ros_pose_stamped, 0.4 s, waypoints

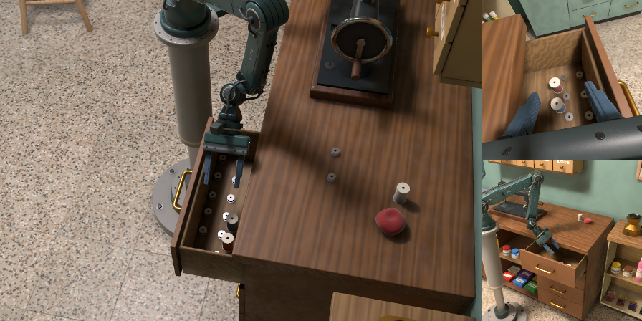R 408 -150 766, 57 -53 -63, -68 -73 0, 66. Camera 1182 -608 2087, -49 33 -81, 55 83 0
pose: {position: {x: 0.4085, y: -0.1499, z: 0.7656}, orientation: {x: 0.840, y: -0.333, z: 0.399, w: 0.157}}
gripper: {position: 0.0656}

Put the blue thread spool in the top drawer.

pose: {position: {x: 0.3977, y: -0.1571, z: 0.8662}, orientation: {x: 0.843, y: -0.323, z: 0.402, w: 0.153}}
